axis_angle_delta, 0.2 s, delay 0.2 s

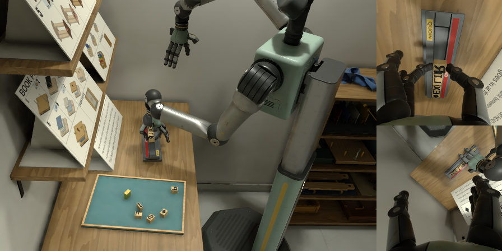R 545 1 426, 0 0 -100, 0 100 0, 126, tips 0 -75 145, 23 74 147, 0 74 147, -23 74 147. L 541 202 74, 0 0 -100, 76 65 0, 23, tips 0 22 145, 23 -78 145, 0 -18 146, -23 -79 145. Base. Camera -262 1307 1205, 38 -70 -61, -84 -54 9

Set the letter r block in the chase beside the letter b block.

right rotation: -0.26 0.96 0.06 0.1
left position: 0.0 -0.2 -1.5; gripper: 0.8; thumb: 0.0 -1.2 -0.4; index: 0.0 0.0 0.0; middle: 0.0 1.7 -0.7; ring: 0.0 0.0 0.0
